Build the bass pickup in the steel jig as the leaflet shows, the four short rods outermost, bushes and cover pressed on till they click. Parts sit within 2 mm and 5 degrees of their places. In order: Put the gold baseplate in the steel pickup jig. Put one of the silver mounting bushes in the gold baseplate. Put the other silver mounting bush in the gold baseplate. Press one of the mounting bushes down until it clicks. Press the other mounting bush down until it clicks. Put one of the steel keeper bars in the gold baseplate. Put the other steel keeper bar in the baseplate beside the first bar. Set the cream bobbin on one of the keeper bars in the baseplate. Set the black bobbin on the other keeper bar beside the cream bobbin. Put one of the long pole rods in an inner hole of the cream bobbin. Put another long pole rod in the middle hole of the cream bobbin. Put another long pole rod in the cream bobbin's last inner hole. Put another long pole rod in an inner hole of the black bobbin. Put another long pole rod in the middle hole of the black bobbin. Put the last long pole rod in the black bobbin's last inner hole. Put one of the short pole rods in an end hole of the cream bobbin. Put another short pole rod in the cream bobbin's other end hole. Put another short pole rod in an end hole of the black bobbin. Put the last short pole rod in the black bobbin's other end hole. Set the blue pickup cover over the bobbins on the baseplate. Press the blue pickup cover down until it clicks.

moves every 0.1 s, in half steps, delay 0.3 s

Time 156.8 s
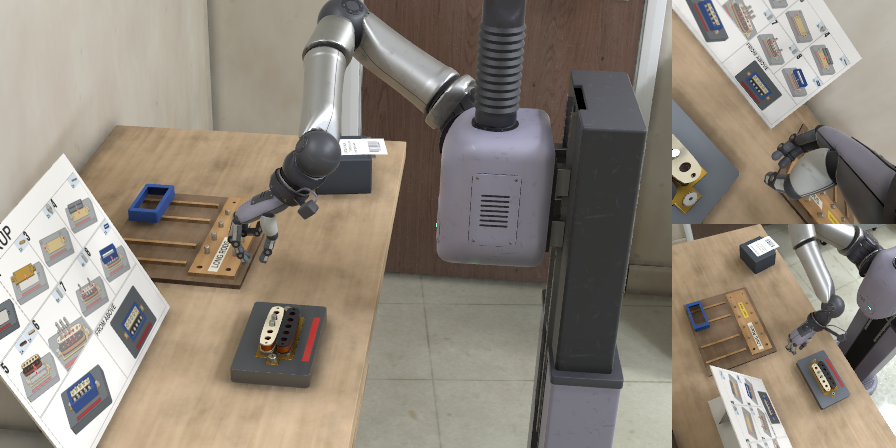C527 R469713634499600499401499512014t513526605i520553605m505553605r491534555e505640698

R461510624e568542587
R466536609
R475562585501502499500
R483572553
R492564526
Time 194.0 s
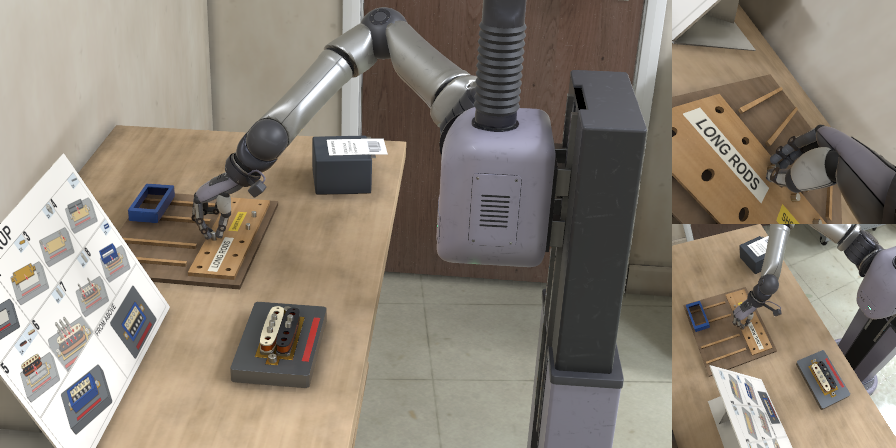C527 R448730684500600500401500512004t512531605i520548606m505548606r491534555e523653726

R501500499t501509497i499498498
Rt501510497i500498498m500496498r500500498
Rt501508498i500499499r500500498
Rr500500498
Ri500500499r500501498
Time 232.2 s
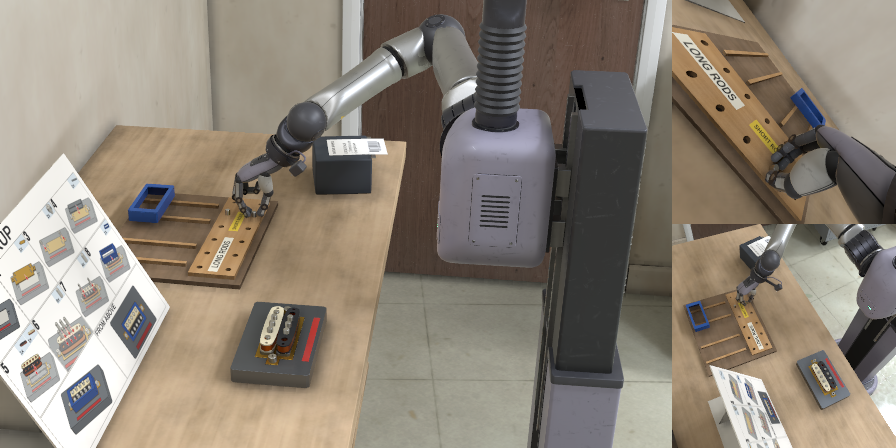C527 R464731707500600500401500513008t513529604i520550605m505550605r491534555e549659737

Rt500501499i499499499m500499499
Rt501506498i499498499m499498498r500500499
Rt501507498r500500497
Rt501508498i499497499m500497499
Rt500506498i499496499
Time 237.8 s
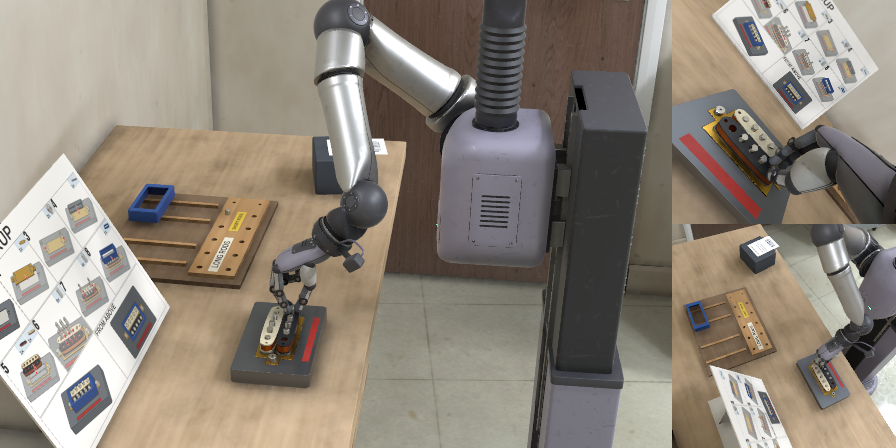C527 R485724612495600499401495512002t512531605i520546606m506545605r491536548e504631666

hold
hold
R501500499
hold
hold
Rt500503499i500498499m500499499
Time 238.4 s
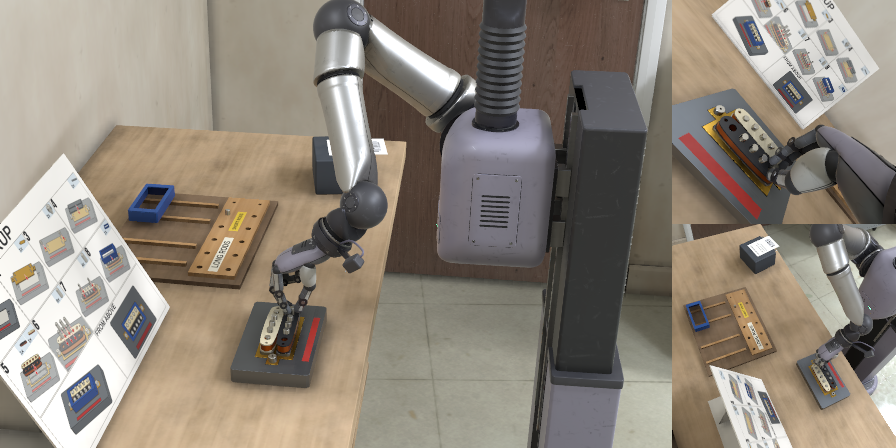C527 R485724612495600499401495512002t512531605i520546606m506545605r491536548e504631665

R500498500t500499500i500499500m500499500
R500496500t500498500i500502500m500502500
R500492500t500497500i500503500m500503500
R501474501t500497500i500505500m500505500
R498456507t500496500i500506500m500506500r500499502
R483444535t500498500r500499504
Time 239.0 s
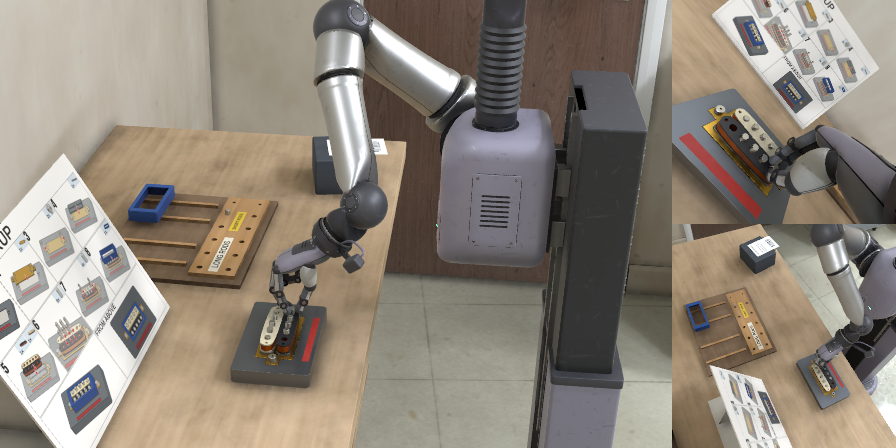C527 R485724612495600499401495512004t512529605i520546606m506546606r491536548e504631665

R466446566500502500500r500499505
R449462598500504500500t501500500r500499504
R440480619500506500500r500499503
R439494629500506497500
R441498635500508497500e538518625
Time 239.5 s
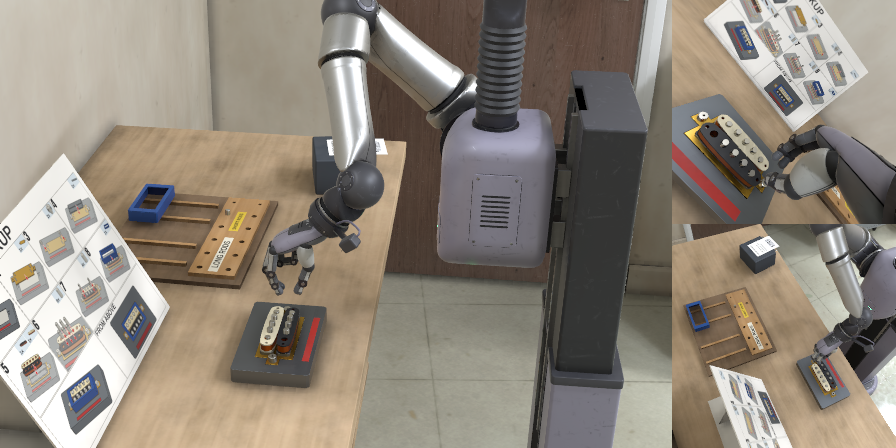C527 R483716616495600499401495512014t512526605i520553606m506553605r491534552e507627674

R445500636500508497500r500500501e545524621
R449500638501508499500e553528614
R454500639501508499500
R456498639503508497500
R458500641503508497500
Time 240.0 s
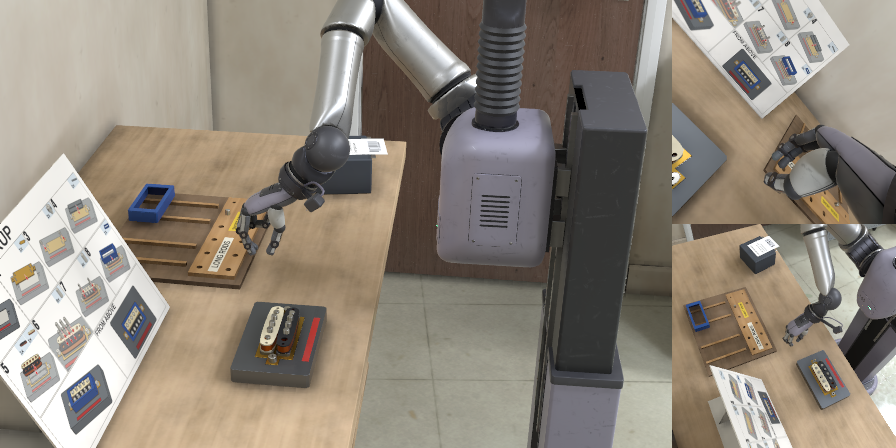C527 R471714642496600498401497517015t513526605i520553606m506553605r491534555e515628699

R461500641501508499500
R461500641501506499500e565540571
R461498641500506497500e559542562
R461500641500506497500e553542552
R461506638501506499500e540540542
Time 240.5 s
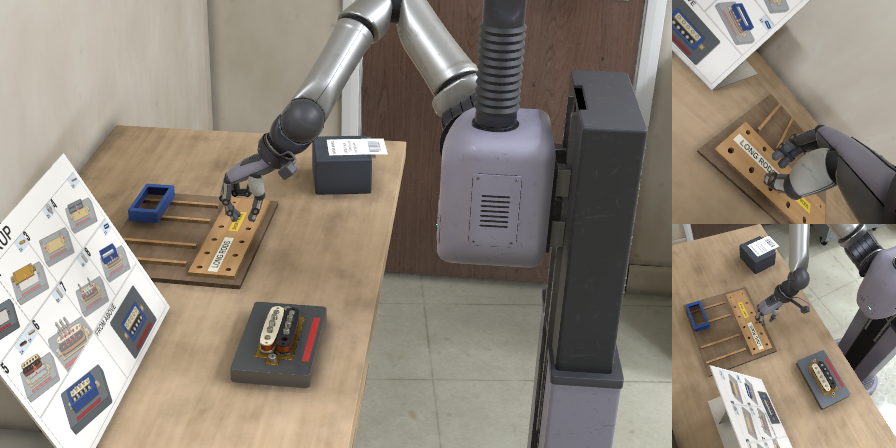C527 R462714671498600499402498522015t513526605i520553606m506553605r491534555e528634718

R466534623501506499500e523540531
R474560602e500542521
R484576566501504499500e487536512
R491570535e481530506
R497546511
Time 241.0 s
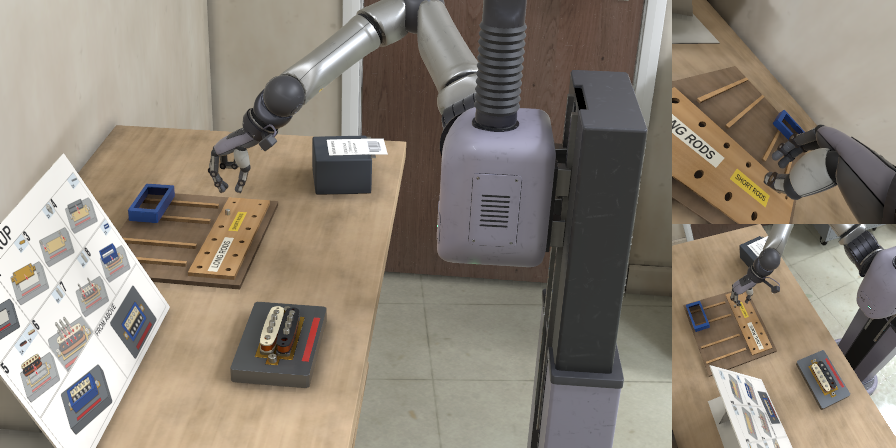C527 R454715700499600499403500526015t513526605i520553606m506553605r491534555e538643729

hold
R500506497
hold
hold
hold
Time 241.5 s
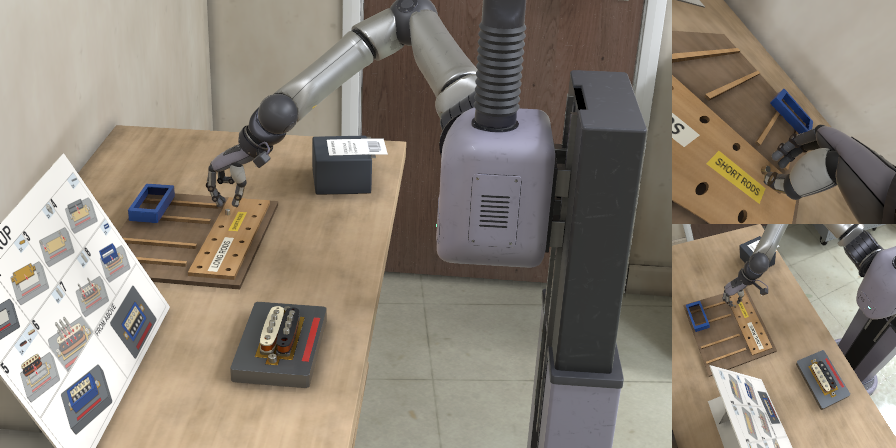C527 R452727709500600500404500528015t513526605i520553606m506553605r491534555e536648730

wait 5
R501514499
R501526499
R501526499
hold
R500504497
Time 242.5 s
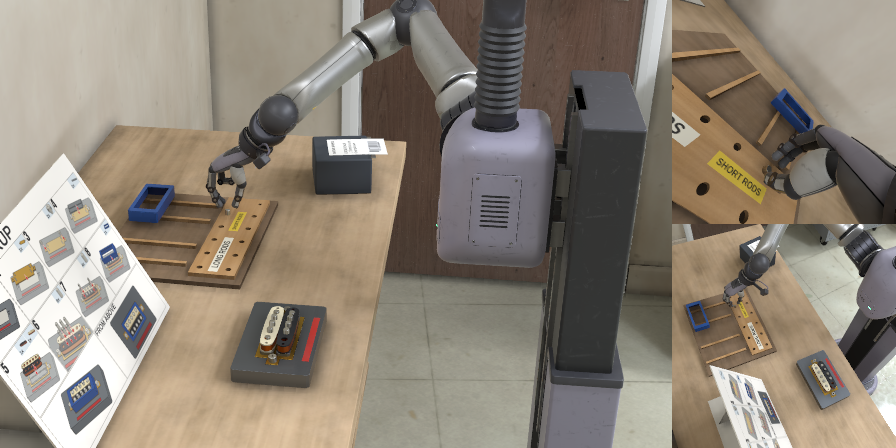C527 R452728709500600500404500528015t513526605i520553606m506553605r491534555e535648730

R500500497
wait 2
Rt500506500i500494500m500494500
hold
R499500499t500506500i500494500
Rt500506500i500493500m500494500
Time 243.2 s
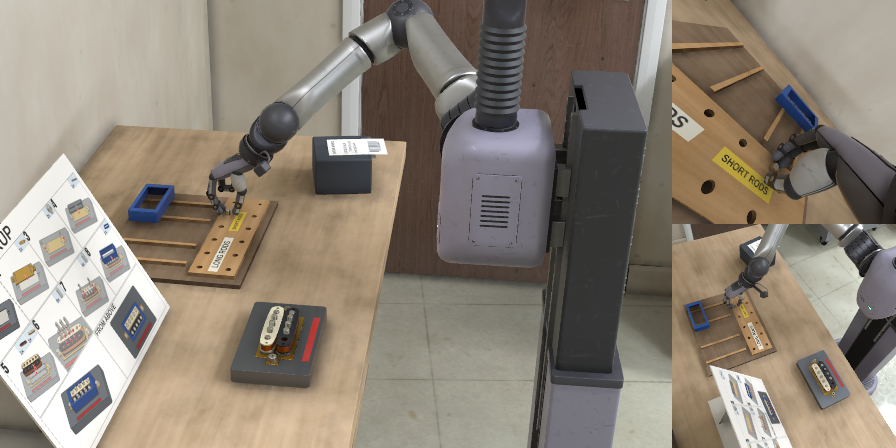C527 R452731709500600500404500528015t513526605i520553606m506553605r491534555e534649730

R499500499t500503500i500494500m500494500
Rt500506498i499497499m499498499
Rt501509497i498498498m499498498r500500498
Rt501509496i499499498
Rt501507497m500498498r500500497
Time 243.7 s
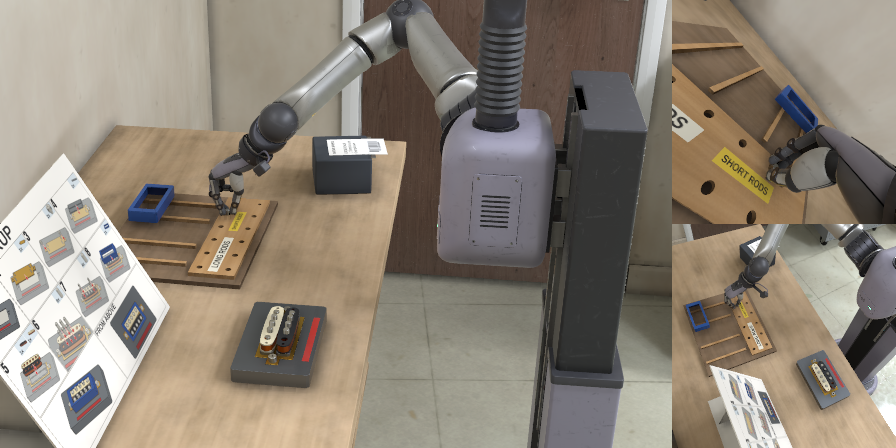C527 R452731709500600500404500528003t513530606i521546607m506546606r491534555e534649730

Ri499496499
hold
Ri499496499r500500498
hold
hold
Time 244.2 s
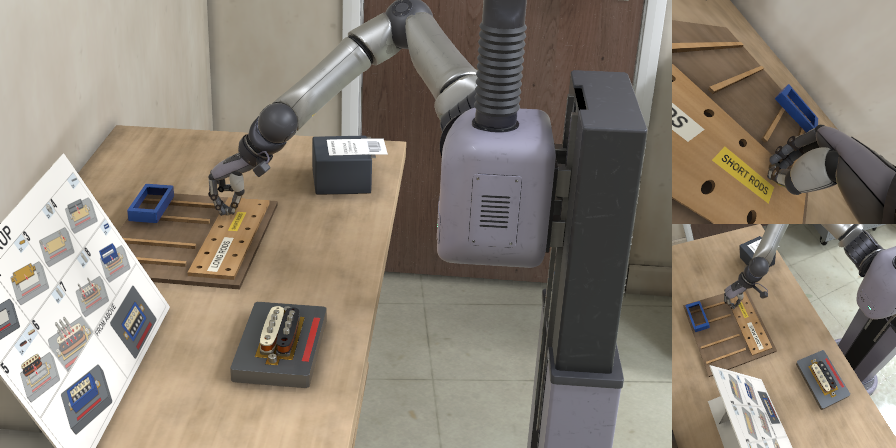C527 R452731709500600500404500528001t513532604i520547605m505546605r491534553e534649730

R500478497r500501498
R502456496
R505424482
R510406464500498500500
R519410432500496500500e519460488
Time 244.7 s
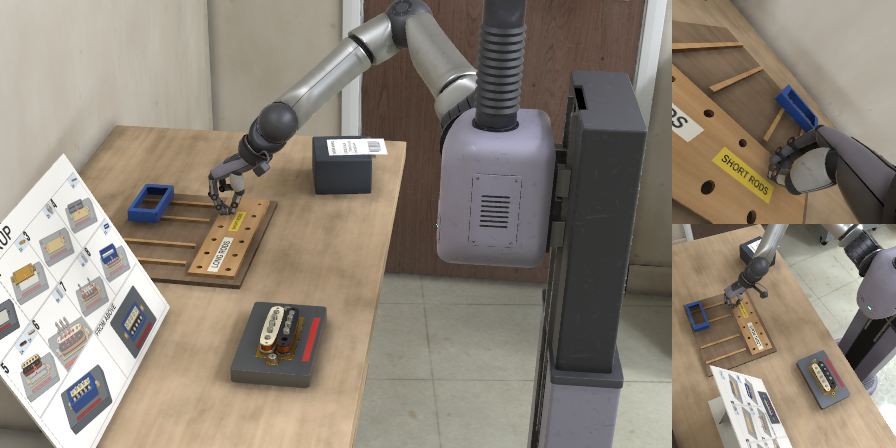C527 R452731709500600500404500528001t512532604i520546606m505546605r491534550e534649730

R529430401e504460480
R536458379501496499500e484460471
R538478366501494499500
R539492362500494500500
R541498360500494500500
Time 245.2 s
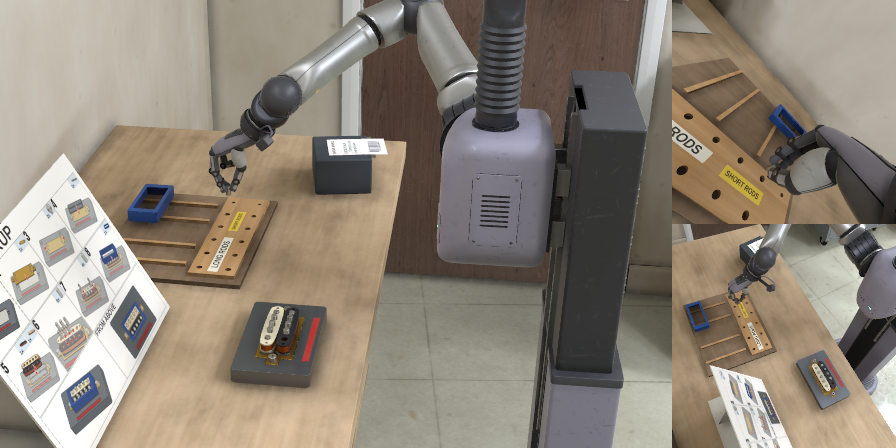C527 R454715700500600499404500526001t512532604i520546606m505546605r491535549e538642728

R541500360500494500500
R541500360500494500500
R539500359500494500500
R541500360499494499500e438474411
R542500359499492499500e441480405
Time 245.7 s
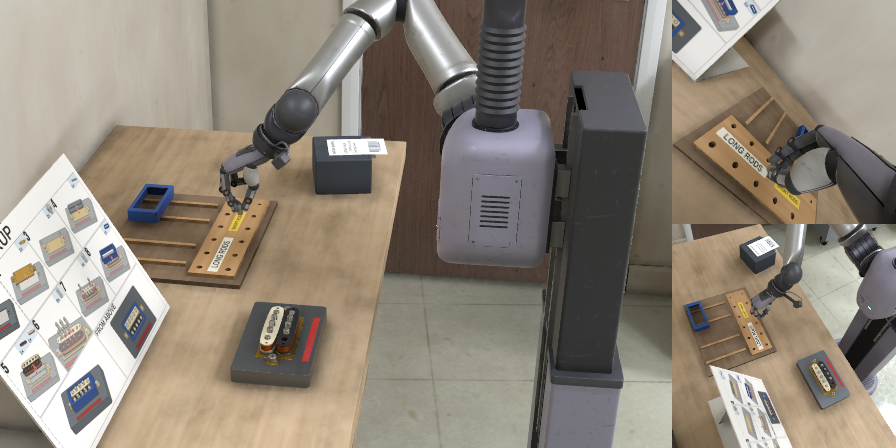C527 R462713673500600500403500523001t512532604i520546606m505546605r491535549e529633718

R541500360
R539500359499494501500
R539500359499494501500
R542500359499494501500
R541498360499494499500t501505499i499495498r500501499
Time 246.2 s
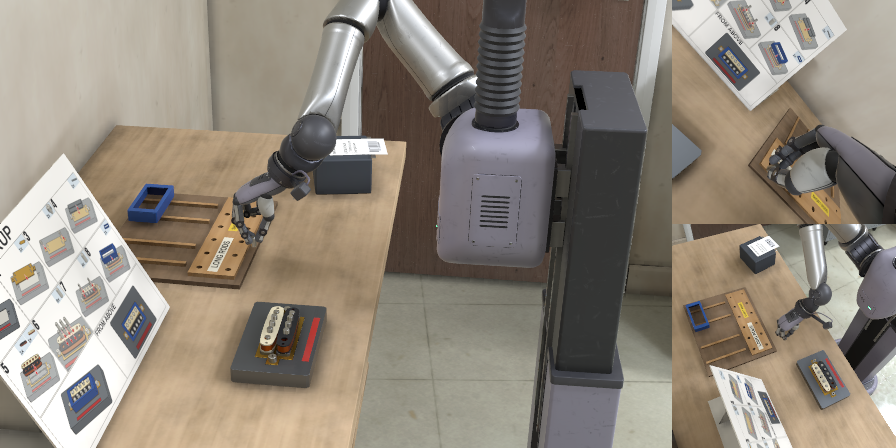C527 R469713644500600500402500519001t512532604i520546606m505546605r491535549e516627699

R541498360499494499500
R539502362500494500500
R539514367
R535530381500496500500
R525544418
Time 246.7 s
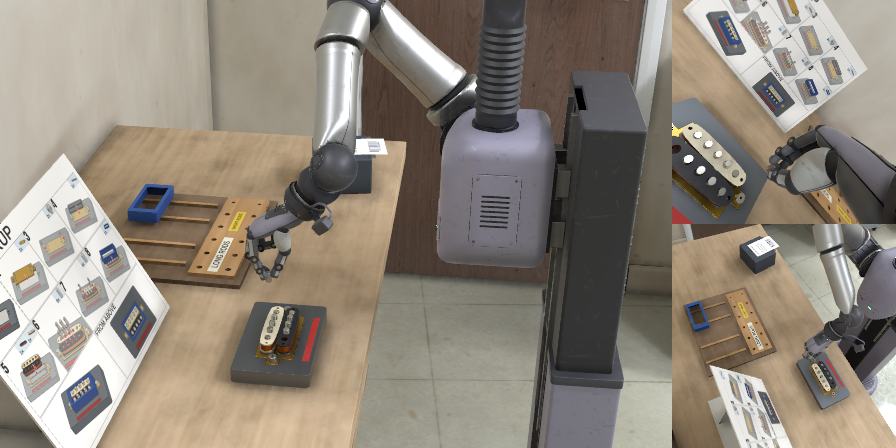C527 R477713616500600500401500515001t512532604i520545605m505546605r491535549e509626674

R513550455
R506538483
Rt501504499i499498499m500499500r500500501
hold
R501502501r500499502
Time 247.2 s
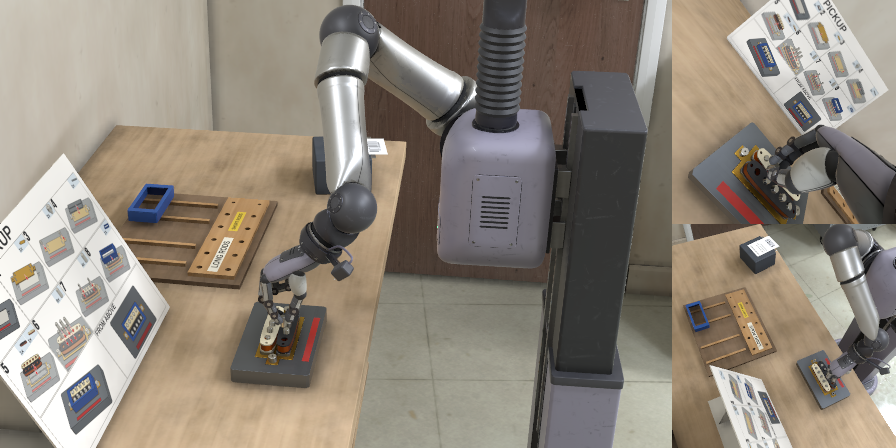C527 R483719594500600501401500513001t512532604i520545605m505546605r491536548e506631653

hold
hold
hold
hold
hold
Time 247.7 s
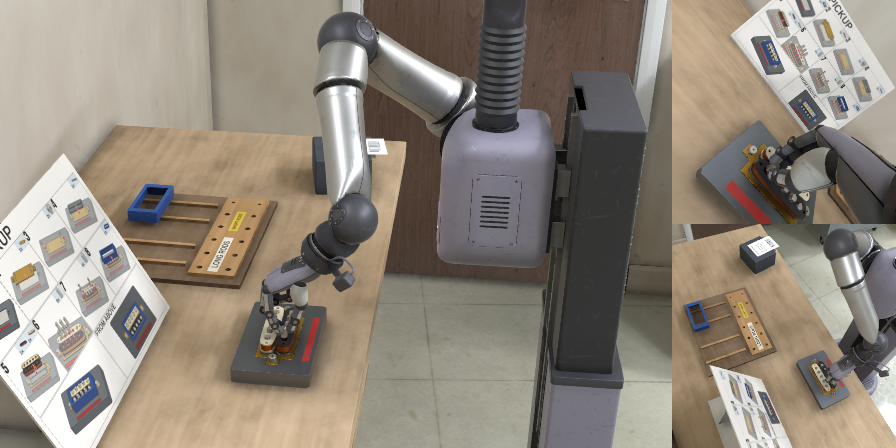C527 R483722594500600500401500512002t512532604i520546605m505546605r491535550e506633652

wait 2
R501500499503500506500
R504502499505500509500
R504504499505500509500
R503504500
R500506500
R500506500
R501508499e492510500
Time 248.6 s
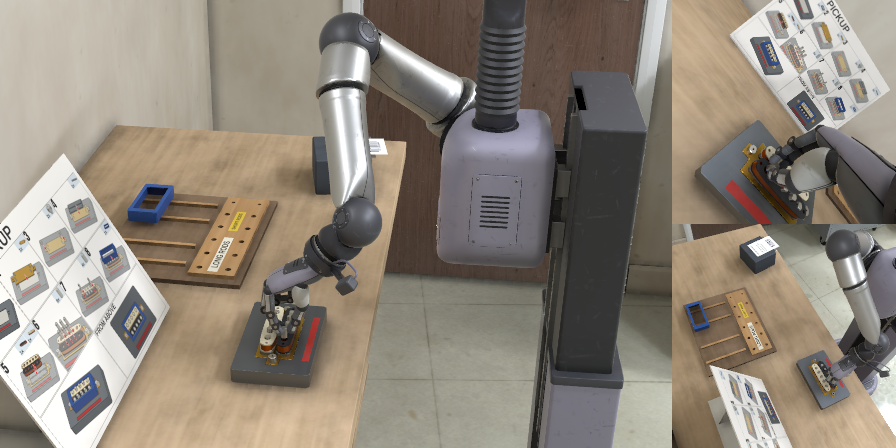C527 R483722594497600502401496512002t512532604i520546605m505546605r491535550e506632650

R501508499e487514504
Re484518506
R500504500
Re488514505
hold
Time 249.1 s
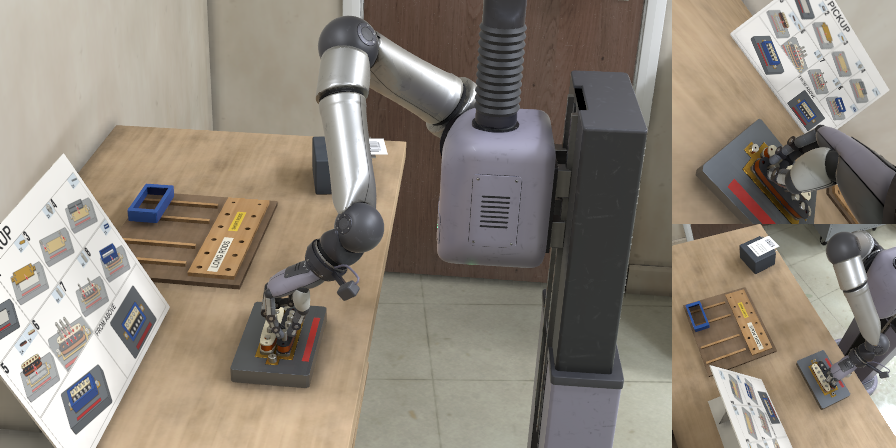C527 R484723594496600503401496512002t512532604i520546605m505546605r491535550e506634649

hold
R500500500
hold
hold
Rt501502499i499498499
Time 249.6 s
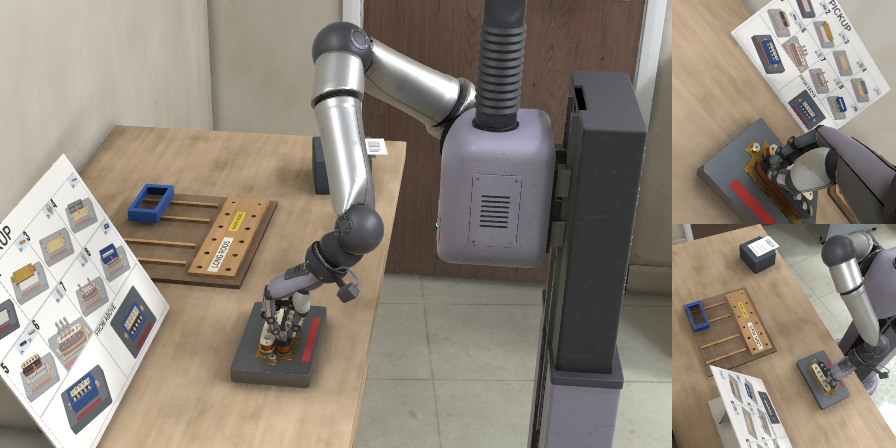C527 R483724594496600503401496512002t512532604i520546605m505546605r491535550e504636650

R500498500t500501500i500500501m500499500
R500496500t500498500i500502500m500502500
R501492501t500497500i500503500m500503500
R501476501t500496500i500504499m500505500
R498458507t500492500i500509500m500509500r500500501
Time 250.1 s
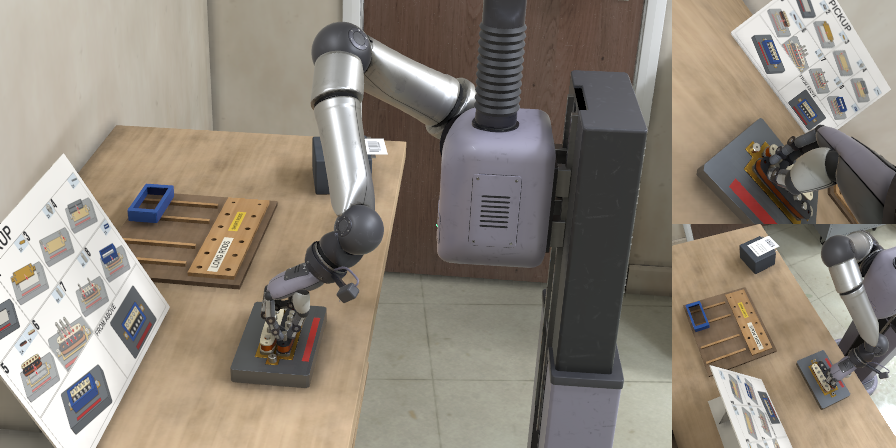C527 R483724594496600502401496512003t512531604i520547606m505546605r491535550e503636650

R484444530t500485500i500515500m500516500r500499503
R466444561t500478500i500522500m500521500r500499504
R447460591t500477500i500522500m500522500
R437478612r500500502
R430492623500502497500
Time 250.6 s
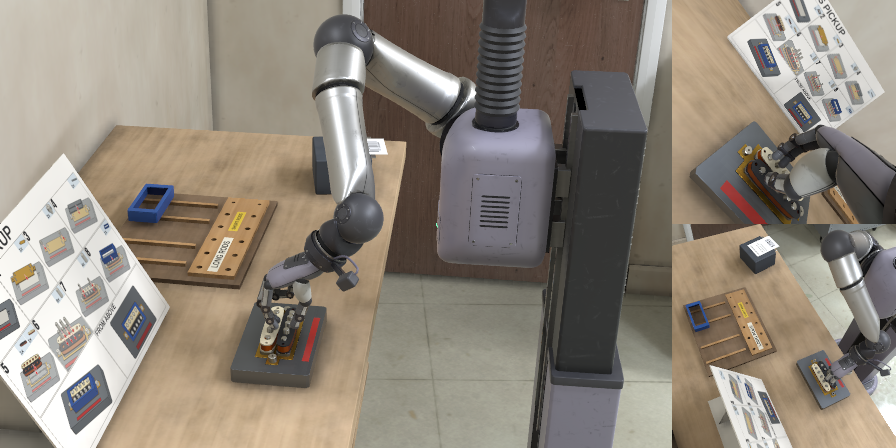C527 R483719595496600503401496512020t512523605i520556606m505556605r491534551e504633654

R429498627r500500501
R430500628
R429500627
R429500627500500500500
R429500627
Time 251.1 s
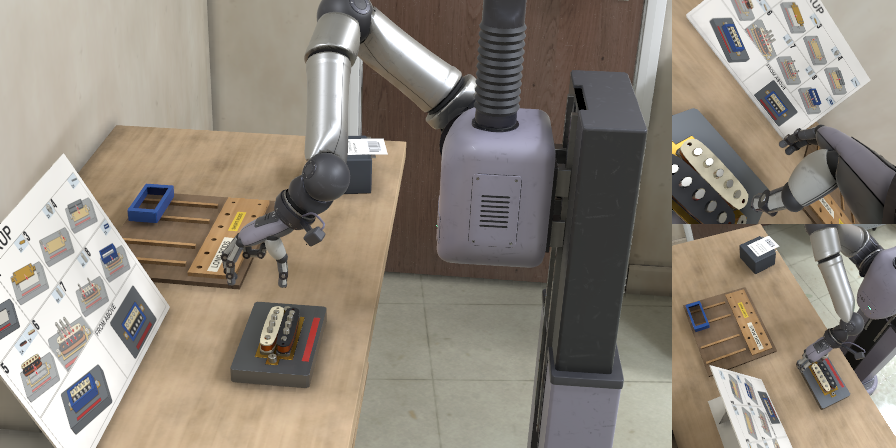C527 R470714617497600502401496513064t512501605i520577606m505578605r491534555e505629676

R429500627499500499500
R430500625499502499500e531528588
R430498625e530530581
R430498625e529532571
R427498625
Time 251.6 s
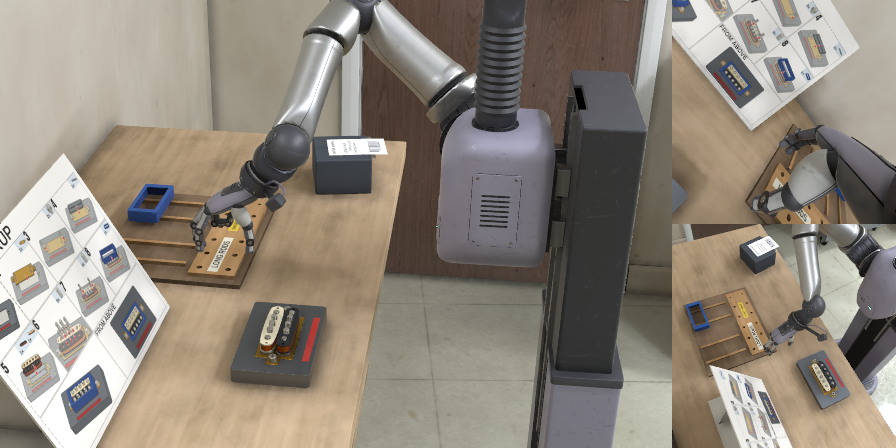C527 R456714643498600502401497513065t512500605i520578606m505578605r491534555e511632698

R427500625499502499500
R427500625
R429498627
R430498625
R429498627501500499500
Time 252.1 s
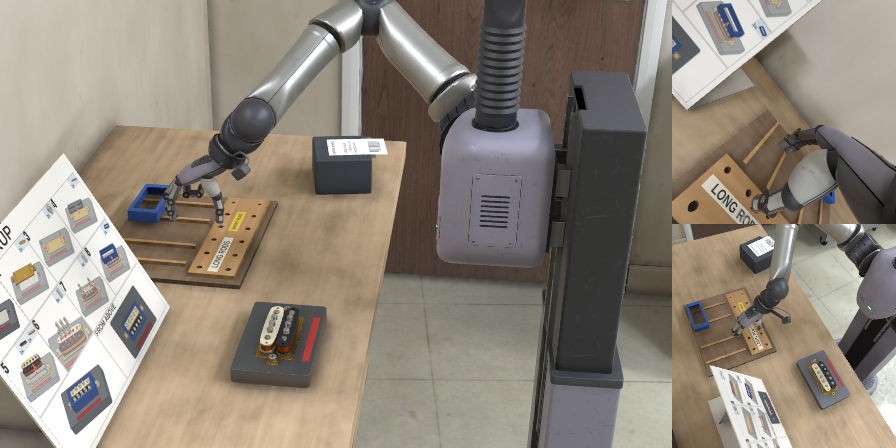C527 R441714669499600501401498514065t512500605i520578606m505578605r491534555e516638712

R429498624
R429500624
R433514617500500500500
R443532603
R460548572
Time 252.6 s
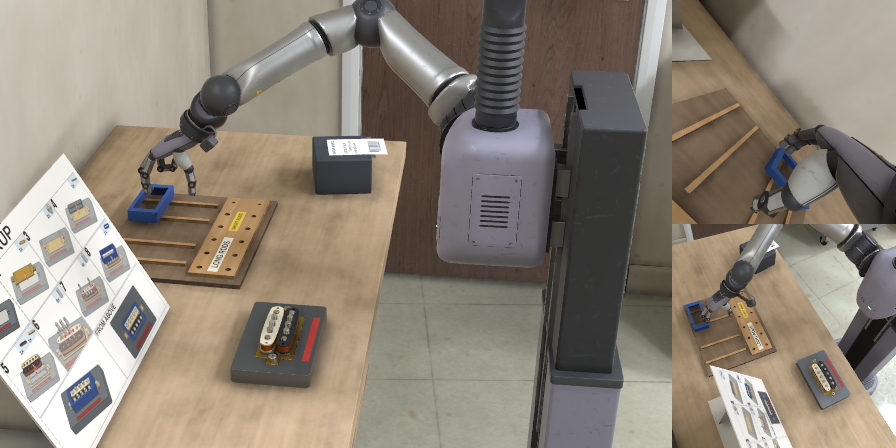C527 R427714696500600500401500515065t512500605i520578606m505578605r491534555e517645717

R478552539
R491538514
R499520501
R501506499
hold
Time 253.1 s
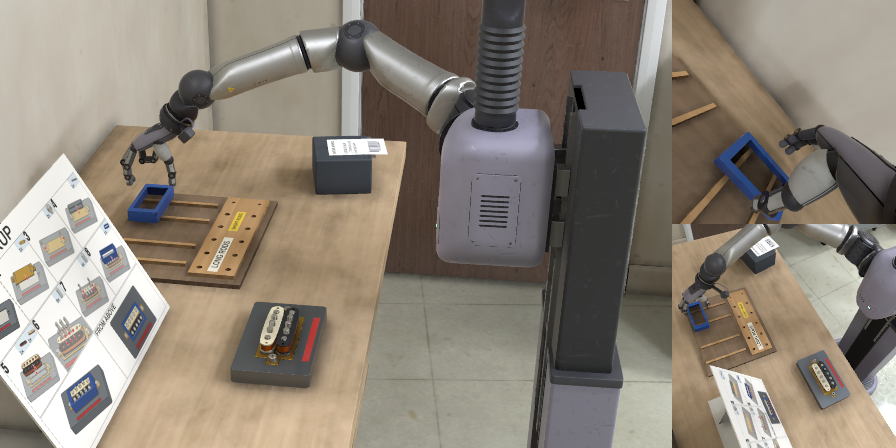C527 R416721715501600500401501514065t512500605i520578606m505578605r491534555e511657718

hold
hold
hold
hold
R503496497
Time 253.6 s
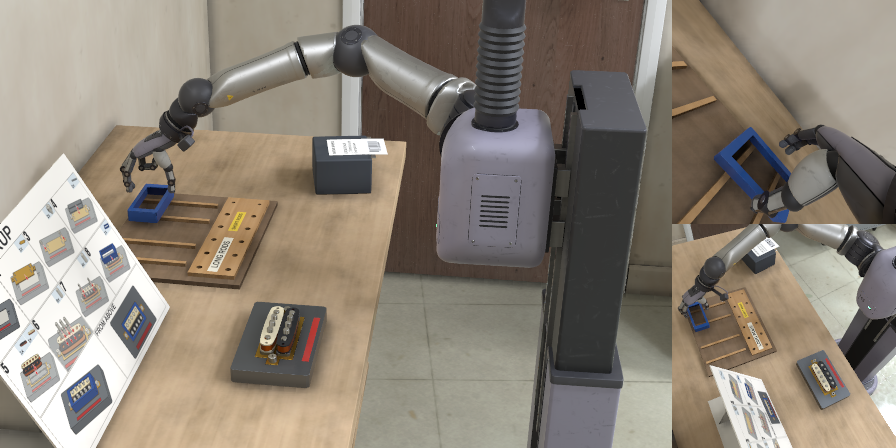C527 R416723715500600500401500515065t512500605i520578606m505578605r491534555e511658717

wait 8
R500510497
R499524496
R499532496
R500530497
R501520499
hold
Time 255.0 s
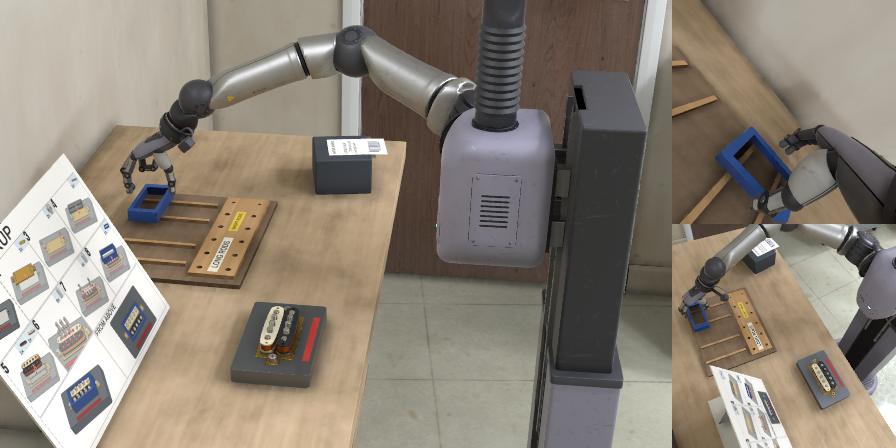C527 R416725715500600500401500514065t512500605i520578606m505578605r491534555e510659717

R501502499
hold
hold
hold
Rt501504500i500496500m500495500
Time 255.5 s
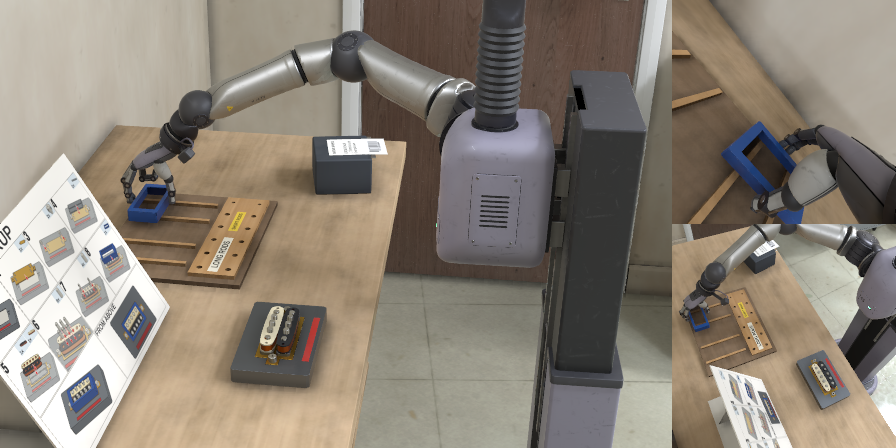C527 R416729715500600500401500515065t512500605i520578606m505578605r491534555e509660717

R501498499
Rt500504500m500495500
Rt500504500i500496500m500495500
Rt500504500i500496500m500495500
Rt500504500i500496500m500495500
Rt500499500i500496500m500500499
Rt500503500i499499500m500498500
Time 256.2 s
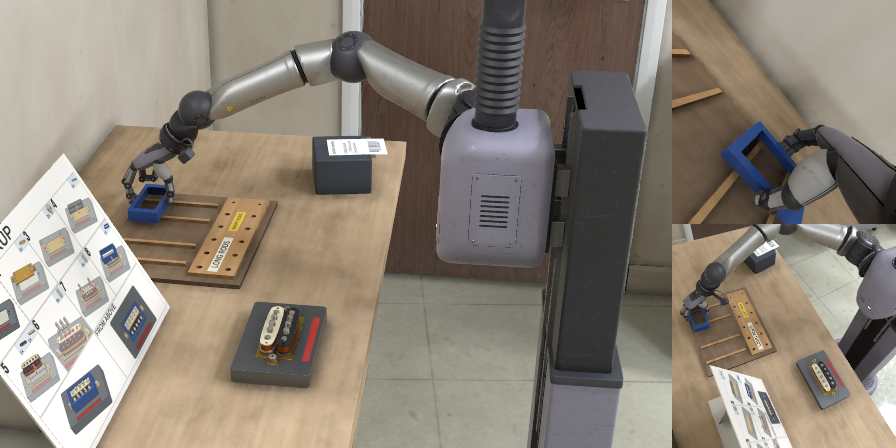C527 R416729715500600500401500515055t513505605i520573606m505572605r491534555e509661717

Rt500512500i499496500m500495499r500500499
Rt501521498i499493499m500491498r500500497
Rt501522498i499491499m500490498
Rt501521497i499490499m500489498
Rm500488498r500500498
Rr500500498
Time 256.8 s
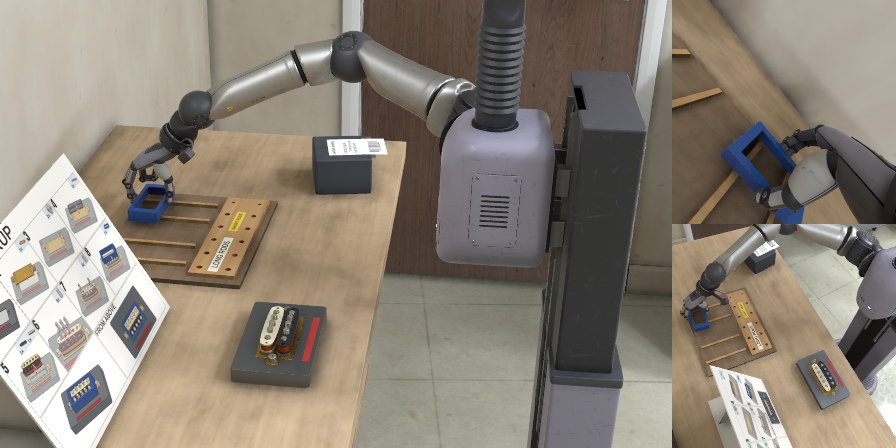C527 R416729715500600500401500515051t513507605i520570605m505570605r491534554e509661717

Ri500490499r500500498
Rr500500498
R501494499
R501478499m499489498r500501498
R503454494
R509424483
R518404470r500501499
R535408441
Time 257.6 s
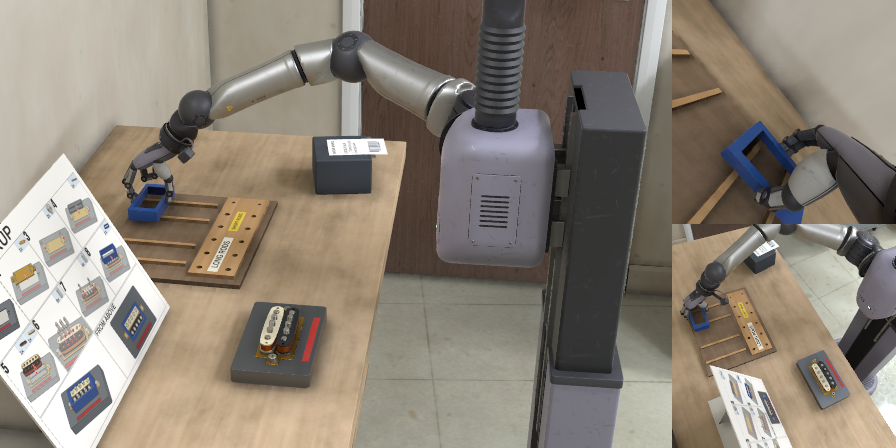C527 R416729715500600500401500515050t513507604i520570605m506570605r491534549e510660717

R552426415500498500500
R565456393
R572476383r500501499
R575492378
R577496376
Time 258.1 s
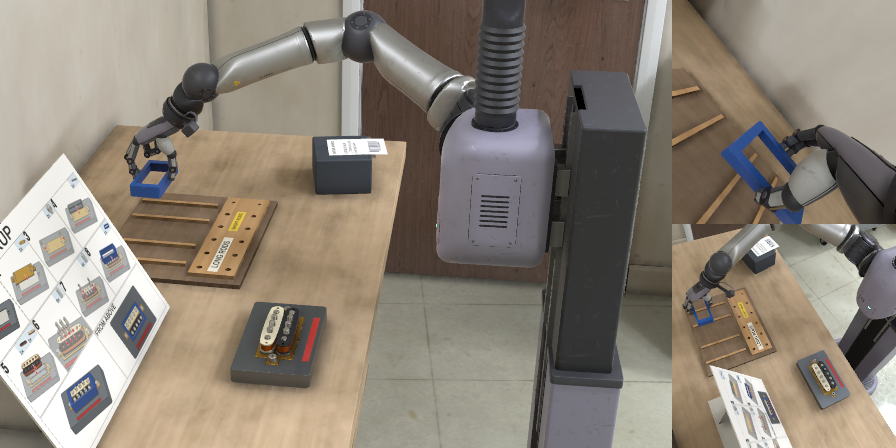C527 R420713707500600500401500514050t513507604i520570605m505570605r491535548e515650718

R575498375
R575500375
R575500375
R575498375
R574498376
